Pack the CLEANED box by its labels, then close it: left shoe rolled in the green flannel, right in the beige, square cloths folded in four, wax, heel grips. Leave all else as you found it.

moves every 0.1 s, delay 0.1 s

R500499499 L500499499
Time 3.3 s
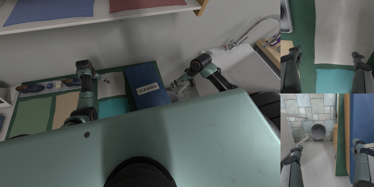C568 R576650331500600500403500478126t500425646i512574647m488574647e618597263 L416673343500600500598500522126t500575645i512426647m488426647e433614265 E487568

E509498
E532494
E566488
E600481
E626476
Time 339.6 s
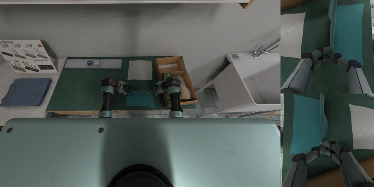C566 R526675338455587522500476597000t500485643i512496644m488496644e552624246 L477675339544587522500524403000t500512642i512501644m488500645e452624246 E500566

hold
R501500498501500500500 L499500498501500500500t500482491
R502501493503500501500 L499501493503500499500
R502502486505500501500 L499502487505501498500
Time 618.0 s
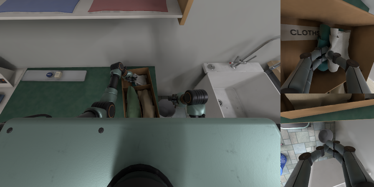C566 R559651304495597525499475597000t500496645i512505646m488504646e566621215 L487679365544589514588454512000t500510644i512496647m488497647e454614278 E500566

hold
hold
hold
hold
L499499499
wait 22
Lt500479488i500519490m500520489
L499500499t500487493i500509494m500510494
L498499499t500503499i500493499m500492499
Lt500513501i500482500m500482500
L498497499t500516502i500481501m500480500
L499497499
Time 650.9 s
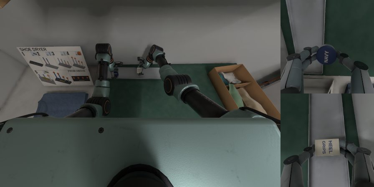C566 R500662379452588500500500600054t500464645i512536646m488536646e543591303 L452652360503600500501500400042t500529645i512471646m488470646e448612283 E500566

R509487493
R514488491
R519489488
R523490485
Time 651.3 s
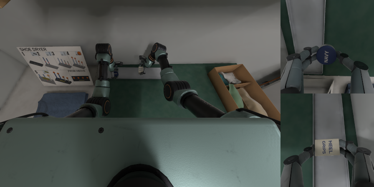C566 R504658376452588500500500600054t500464645i512536646m488536646e544597298 L452652360503600500501500400042t500529645i512471646m488470646e449612283 E500566

R526491484
R526492483
R527492483
R526492483 Lt500484496i500514496
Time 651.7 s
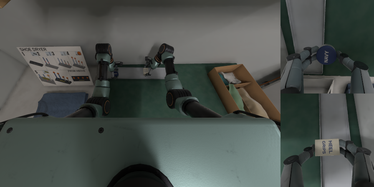C566 R514654370452588500500500600054t500464645i512536646m488536646e548605291 L452652360503600500501500400042t500529645i512471646m488470646e448612283 E500566

R526493484
R522493486
R520494487
R515495490
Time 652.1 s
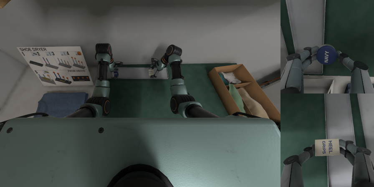C566 R524651364452588500500500600054t500464645i512536646m488536646e554610286 L452652361503600500501500400042t500529645i512471646m488470646e448612283 E500566

R510497493
R505497496
hold
hold
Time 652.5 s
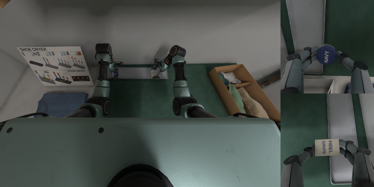C566 R528651362452588500500500600054t500464645i512536646m488536646e557612283 L452652361503600500501500400042t500529645i512471646m488470646e448612283 E500566

hold
R500497499 L500497499
R500491499e500491501 L500491499e500491502
R500482499e500482501 L500482499e500482502
R500474499e500476501 L500474499e500476502
R500471498e500476502 L500471498e500476503
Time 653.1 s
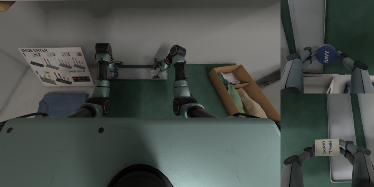C566 R528650362452588500500500600054t500464645i512536646m488536646e557612283 L452651360503600500501500400042t500529645i512471646m488470646e448612283 E500566

R500473498e500477502 L500473498e500476503
R500477499e500477502 L500476499e500477502
R500480499e500478501 L500479499e500478502
R500482499e500478501 L500482499e500478501
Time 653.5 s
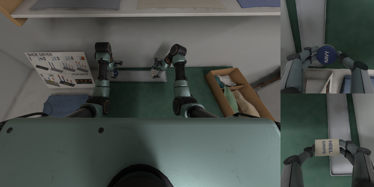C566 R528649362452588500500500600054t500464645i512536646m488536646e557612284 L452650360503600500501500400042t500529645i512471646m488470646e448612283 E500566

R500490499e500484500 L500490499e500484500
hold
hold
hold
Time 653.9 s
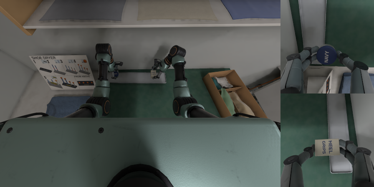C566 R528651362452588500500500600054t500464645i512536646m488536646e557612283 L452652361503600500501500400042t500529645i512471646m488470646e448612283 E500566

hold
hold
B500498500
B500493500
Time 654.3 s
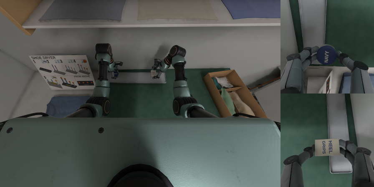C566 R528651362452588500500500600054t500464645i512536646m488536646e557612283 L452652360503600500501500400042t500529645i512471646m488470646e448612283 E500566

B499487501
B499480501
B499474501
B499469501
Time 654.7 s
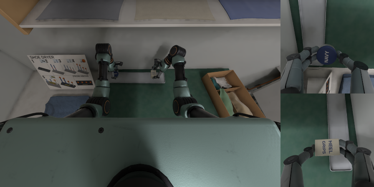C566 R528651362452588500500500600054t500464645i512536646m488536646e558612283 L452652360504600500501500400042t500529645i512471646m488470646e450612283 E500566

B498463501
B498459501
B498452501
B498448502
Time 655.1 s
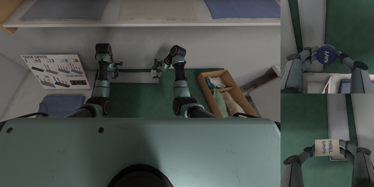C566 R528651362452588500500500600054t500464645i512536646m488536646e558612283 L452652360503600500501500400042t500529645i512471646m488470646e449612283 E500566

B498443502
B498439502
B498436502
B497432502
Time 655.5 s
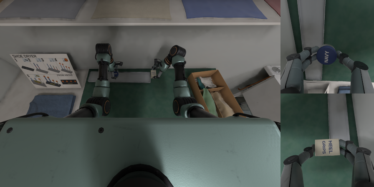C566 R528651362452588500500500600054t500464645i512536646m488536646e557612283 L452652361503600500501500400042t500529645i512471646m488470646e449612283 E500566

B497429502
B497427503
B497426503
B497424503
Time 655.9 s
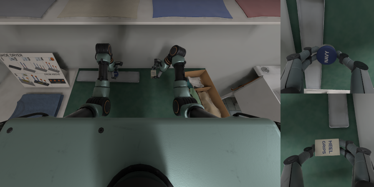C566 R528651362452588500500500600054t500464645i512536646m488536646e557612283 L452652361503600500501500400042t500529645i512471646m488470646e448612283 E500566

B497423502
B497422502
B497421502
B497422503
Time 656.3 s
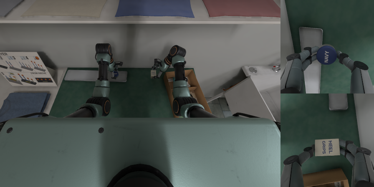C566 R528651362452588500500500600054t500464645i512536646m488536646e557612283 L452652360503600500501500400042t500529645i512471646m488470646e449612283 E500566

B497422503
B497424503
B497427502
B497428502
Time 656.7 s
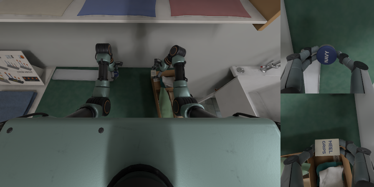C566 R528651362452588500500500600054t500464645i512536646m488536646e556612283 L451651361503600500501500400042t500529645i512471646m488470646e448612283 E500566

B497431502
B497435503
B497438502
B498442502
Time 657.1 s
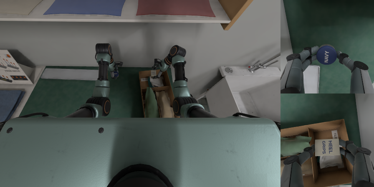C566 R528651362452588500500500600054t500464645i512536646m488536646e556612283 L451651361503600500501500400042t500529645i512471646m488470646e448612283 E500566

B498446502
B498451502
B498455501
B498461501
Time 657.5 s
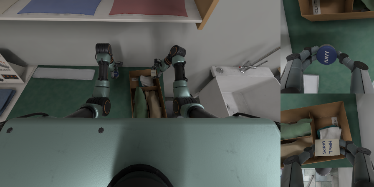C566 R528651362452588500500500600054t500464645i512536646m488536646e556612283 L451652360503600500501500400042t500529645i512471646m488470646e448612283 E500566

B499466501
B499472501
B499478501
B499485501
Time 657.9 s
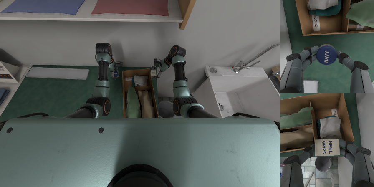C566 R528651362452588500500500600054t500464645i512536646m488536646e556612284 L451651361503600500501500400042t500529645i512471646m488470646e448612283 E500566

B500491500
hold
hold
L499499499
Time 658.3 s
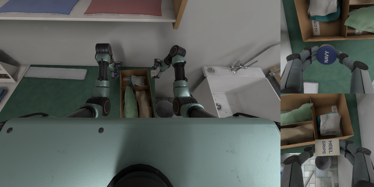C566 R527651362452588500500500600054t500464645i512536646m488536646e556612283 L451651361503600500501500400042t500529645i512471646m488470646e448612283 E500566

L503500499500499499500
L509502500500498497500
L515505501500497495500
L519506501501497494500
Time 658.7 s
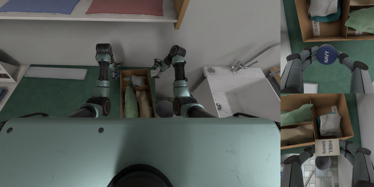C566 R528651362452588500500500600054t500464645i512536646m488536646e557612283 L453652361505600500502500400042t500529645i512471646m488470646e449612283 E500566

L521508501501496493500
L521509501501496493500
L519511502500496494500
L517513501500497495500
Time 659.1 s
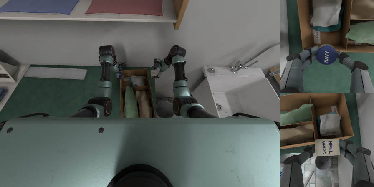C566 R528651362452588500500500600054t500464645i512536646m488536646e557612283 L461656362514599501507500400042t500529645i512471646m488470646e451612282 E500566

L513516500500498498500
L508519499
L504521500501499502500
Rt500514497m500490499 L502521500500499503500
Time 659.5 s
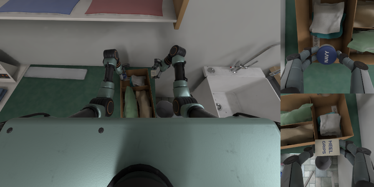C566 R528651362452588500500500600054t500464645i512536646m488536646e557612283 L467663362517598501510499401042t500529645i512471646m488470646e453612282 E500566

L502520499500500504500
L502519499500500504500
L501517498500500504500
L500517499500500504500
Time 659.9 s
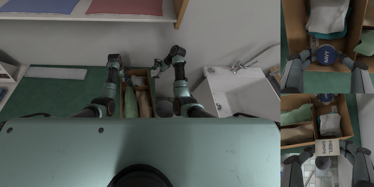C566 R528651362452588500500500600054t500464645i512536646m488536646e557612283 L468672363513599501511500401042t500529645i512471646m488470646e455611282 E500566

L500515499500500504500
L500514499500500504500
L500513499500500504500
L500512499500500503500
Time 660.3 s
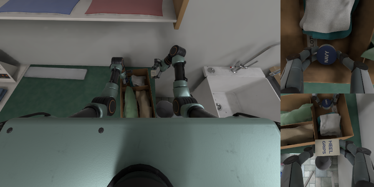C566 R528651362452588500500500600054t500464645i512536646m488536646e557612283 L468679363507600500511500401042t500529645i512471646m488470646e456611283 E500566

L500510499500500503500
L500508499500500503500
L500506499500500503500
L500504498
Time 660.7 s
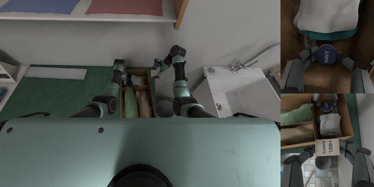C566 R528651362452588500500500600054t500464645i512536646m488536646e557612283 L468684363502600500511500401042t500529645i512471646m488470646e457609285 E500566

L500501498500500501500
hold
hold
L500499499
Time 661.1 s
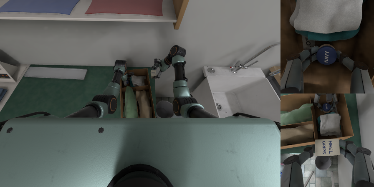C566 R528651362452588500500500600054t500464645i512536646m488536646e557612283 L468685362500600500511500401042t500529645i512471646m488470646e457609285 E500566

L500500499
L500502499
L500503499
L499502499
L499501499
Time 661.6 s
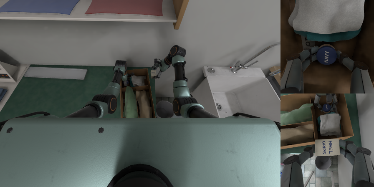C566 R528651362452588500500500600054t500464645i512536646m488536646e557612283 L468686363500600500511500401042t500529645i512471646m488470646e457609286 E500566

hold
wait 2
Lt500492498i500507499m500506499
Lt500501500i500501500m500501500
Lt500501500i500498500m500498500
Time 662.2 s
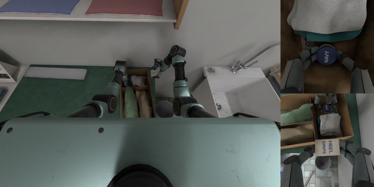C566 R528651362452588500500500600054t500464645i512536646m488536646e557612283 L468687363500600500511500401043t500530645i512471646m488470646e457608286 E500566

Lt500502500i500497500m500497500
Lt500503500i500496500m500496500
Lt500506500i500494500m500494500
Li500493500m500493500
L500499499t500503500i500494500m500496500
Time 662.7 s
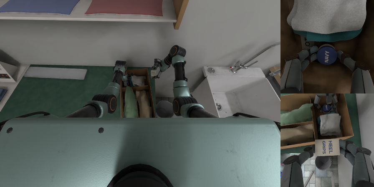C566 R528651362452588500500500600054t500464645i512536646m488536646e557612283 L468687363500600500511500401051t500535646i512467646m488466646e457609286 E500566

Lm500497500
Li500499500m500499500
Li500501500
hold
Lm500500501
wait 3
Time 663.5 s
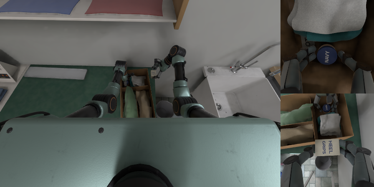C566 R528651362452588500500500600054t500464645i512536646m488536646e557612283 L468687363500600500511500401058t500537646i512463646m488462647e457608286 E500566

L500497499
L500495499500500499500
L500491499500500498500m500501499
L499489498500500498500
L499486498501500497500m500501500
